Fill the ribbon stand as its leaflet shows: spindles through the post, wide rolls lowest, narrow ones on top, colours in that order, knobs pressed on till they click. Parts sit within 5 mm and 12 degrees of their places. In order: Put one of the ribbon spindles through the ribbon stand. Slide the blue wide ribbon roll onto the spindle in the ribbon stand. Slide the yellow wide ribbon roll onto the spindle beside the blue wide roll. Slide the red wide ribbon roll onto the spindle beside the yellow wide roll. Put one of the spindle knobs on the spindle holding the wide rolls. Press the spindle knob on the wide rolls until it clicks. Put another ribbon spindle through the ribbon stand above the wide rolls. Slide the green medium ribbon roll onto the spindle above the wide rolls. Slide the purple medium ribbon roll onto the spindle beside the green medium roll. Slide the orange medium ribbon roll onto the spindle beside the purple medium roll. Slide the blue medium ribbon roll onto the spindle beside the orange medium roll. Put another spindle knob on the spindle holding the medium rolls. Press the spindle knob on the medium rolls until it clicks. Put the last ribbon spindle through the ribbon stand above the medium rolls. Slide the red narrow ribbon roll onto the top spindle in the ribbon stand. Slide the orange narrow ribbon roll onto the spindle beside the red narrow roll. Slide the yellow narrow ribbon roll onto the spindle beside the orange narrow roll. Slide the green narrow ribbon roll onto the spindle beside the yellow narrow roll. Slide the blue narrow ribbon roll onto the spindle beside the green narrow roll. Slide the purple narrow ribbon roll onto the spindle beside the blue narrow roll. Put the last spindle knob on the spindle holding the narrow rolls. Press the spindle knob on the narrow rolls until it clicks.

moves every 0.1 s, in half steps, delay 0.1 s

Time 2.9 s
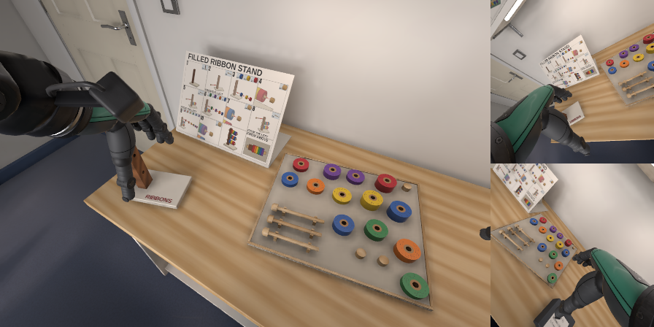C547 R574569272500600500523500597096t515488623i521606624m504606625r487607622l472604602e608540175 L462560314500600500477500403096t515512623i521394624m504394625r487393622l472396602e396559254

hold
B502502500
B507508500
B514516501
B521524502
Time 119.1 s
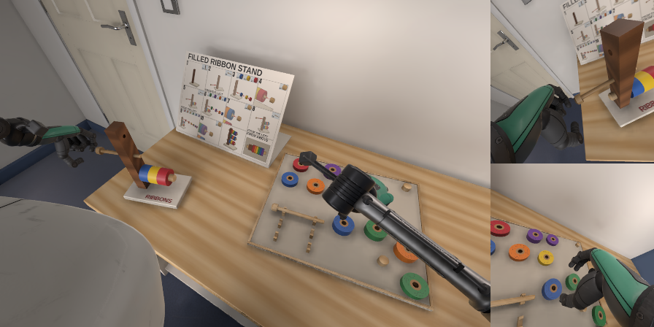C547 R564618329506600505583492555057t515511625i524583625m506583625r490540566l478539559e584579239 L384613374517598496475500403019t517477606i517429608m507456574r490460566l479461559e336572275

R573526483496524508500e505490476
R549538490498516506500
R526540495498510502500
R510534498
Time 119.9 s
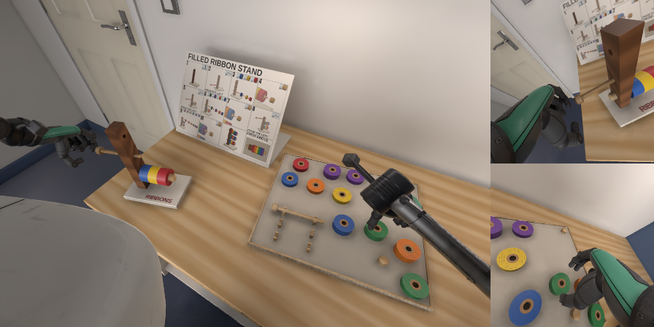C547 R581628325500600500593500537057t515511625i524583625m506583625r490540566l478539559e585578234 L384613374517598496475500403019t517477606i517429608m507456574r490460566l479461559e336572275

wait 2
R498514498 L508498498
R498532498 L516496499500502498500
R498544500500498500500 L526496495
R498542500 L530498493
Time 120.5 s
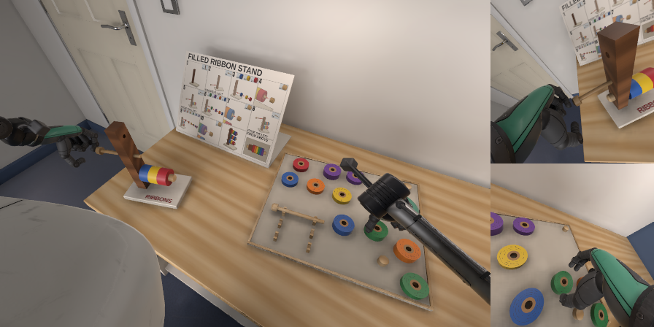C547 R581633325500600500593500537057t515511625i524583625m506583625r490540566l478539559e585579234 L387612373518598496475500403019t517477606i517429608m507456574r490460566l479461559e336572275

R498534500 L537498490
R500524498 L541496488
R500512500 L543496488
L545498488
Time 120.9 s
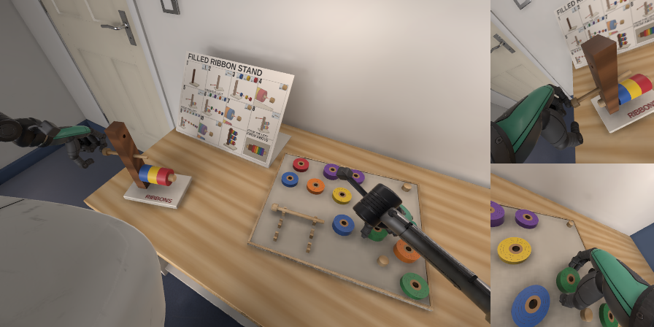C547 R580638325500600500593500538057t515511625i524583625m506583625r490540566l478539559e584581235 L393612372518598496474500403019t517477606i517429608m507456574r490460566l479461559e337572276

L543498488
L543496488
L535496490
L526498493
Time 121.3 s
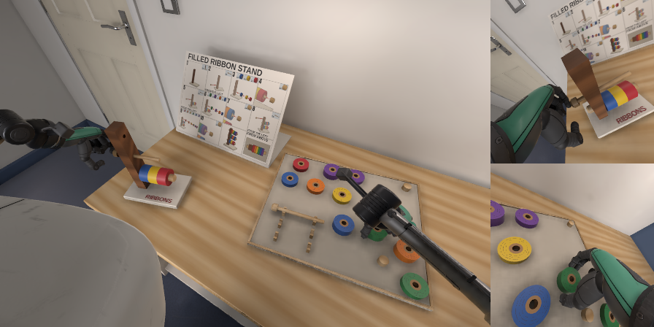C547 R580638325500600500593500538057t515511625i524583625m506583625r490540566l478539559e584581235 L403612369518598495475500403019t517477606i517429608m507456574r490460566l479461559e338573279

L518498495
L512498497
hold
hold
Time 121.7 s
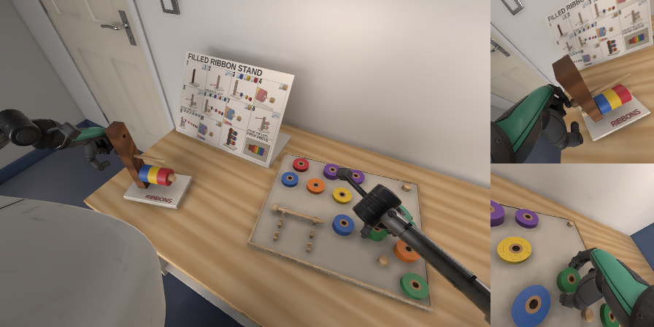C547 R580638325500600500593500538057t515511625i524583625m506583625r490540566l478539559e584581235 L405612368518598495474500403019t517477606i517429608m507456574r490460566l479461559e338573280

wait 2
Rt500504500i500495500m500495500
hold
Rt500504500i500495500m500495500
Rt500504500i500495500m500495500
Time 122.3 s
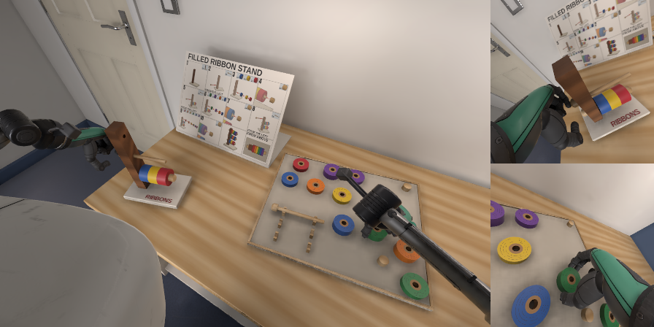C547 R580638325500600500593500538049t515514625i524577625m506578626r490540566l478539559e584581235 L405612368518598495474500403019t517477606i517429608m507456574r490460566l479461559e338573280

hold
Rt500505499i500498500m500498499
Rt501513498i499496499m500496498r500500497l500500498
Rt501518497i499493499m500493498l501500497
R500488498r500500497 L502500498
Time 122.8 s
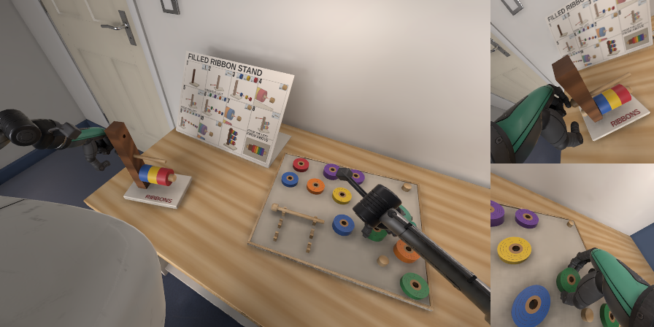C547 R580638325500600500593500538045t515516624i524576625m506576625r490540564l479539558e584581235 L405612368518598495474500403019t517477606i517429608m507456574r490460566l479461559e338573280

R500466498t501518497i499490498m500490498r500500497l501501497 L504500498
R492438502502500504500r500500497
R478420507504500510500r500500497l500500498
R451426516505500518500t502518497r500500497l500500498
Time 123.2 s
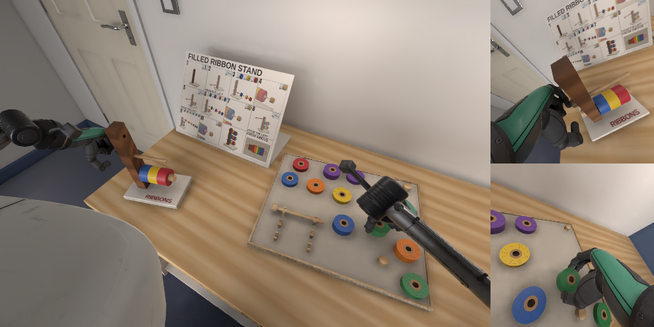C547 R579630325498600501593501538045t515516624i524576625m506576625r490540561l479540555e585580234 L406612368518598495474500403019t517477606i517429608m507456574r490460566l479461559e339573280

R421452524509498528500
R400476529510496537500r500501498l500501498
R392486531512496539500e495500528
R392488529512498539500 Li500500499
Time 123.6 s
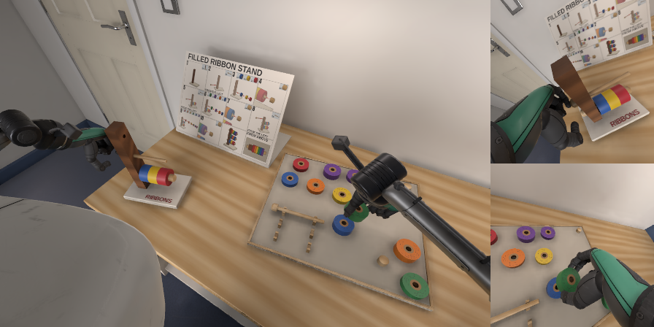C547 R559621331475596508589520540045t515516624i524576625m506575625r490541558l478541552e584579239 L406612368518598495474500403019t517477606i517429608m507456574r490460566l479461559e339573280

R392488529514498541500r499501499l500501499
R392488531514498541500
R392488531514496541500
R390488531512496539500t501518497r500501499
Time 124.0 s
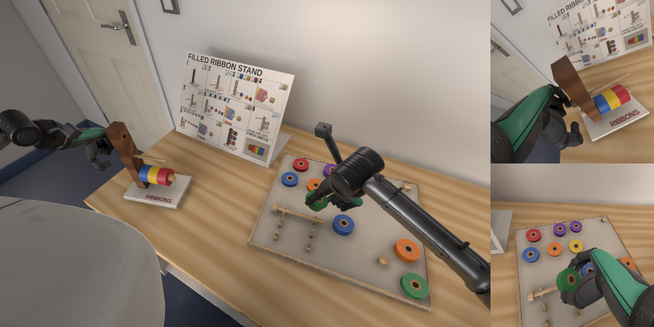C547 R540618337453587516582537543045t515516624i524576625m506575625r490541557l478542551e583580244 L406612368518598495474500403019t517477606i517429607m507456574r490460566l479461559e339573280

R392488531512496539500e486516533 Li500501500
R392490531514498539500e486516531
R392490531514498541500e484520531 Li500501501
R390492531514498541500e480528533
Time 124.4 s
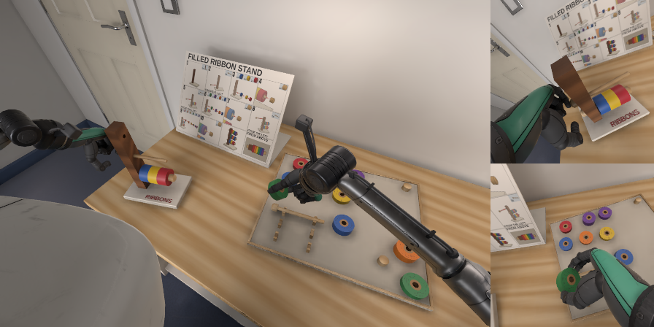C547 R514616345429567522567555550045t515516624i524576625m506575625r490542556l478542551e579585252 L406612368518598495474500403019t517477606i517430607m507456574r490460566l479461559e339573280

R390488531514496541500e476530537
R390490531514496539500e472534537
R390492531514498539500e468538539 Li500499500
R390492531514498539500e462540540
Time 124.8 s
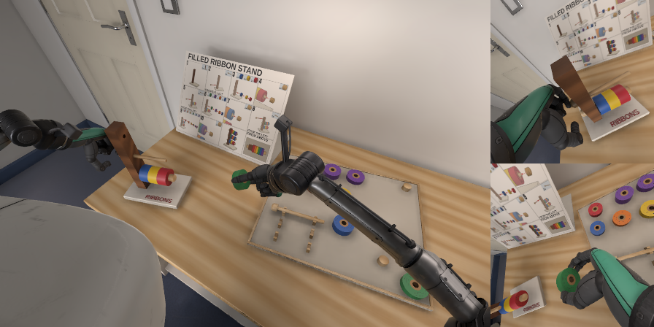C547 R491613352414543526550566557045t515516624i524576625m506575625r490542556l478542551e573591260 L406612368518598495474500403019t517477606i517430608m507456574r490460566l479461559e339573280

R390492531514498539500e458544540
R392490531514498539500e452546540
R398492529512498537500e448546536 Li500500499
R409494526510498533500e448542532
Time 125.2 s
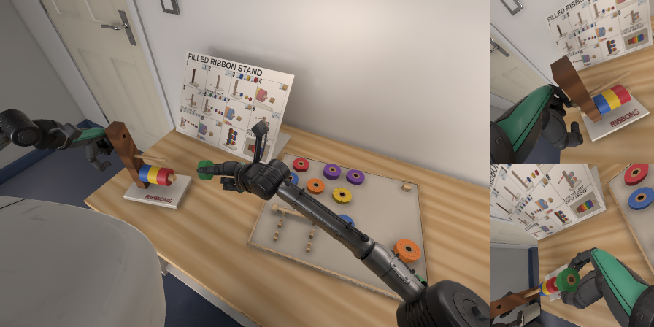C547 R469610358405517527531571563045t515516624i524576625m506575625r490542556l478542551e564600269 L406612368518598495474500403019t517477606i517429608m507456574r490460566l479461559e339573280

R423494522511498527500
R439498517507500520500
R457498514505500512500
R474500509
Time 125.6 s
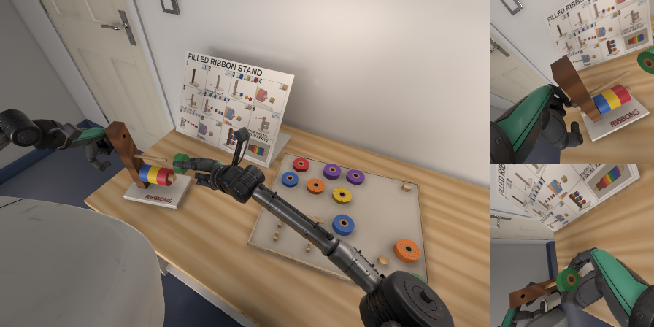C547 R457609362404502526520572567045t515516624i524576625m506575625r490542556l478542551e557605272 L406612368518598495474500403019t517477606i517429607m507456574r490460566l479461559e339573280

R490500504502500502500
hold
Li500500501
hold
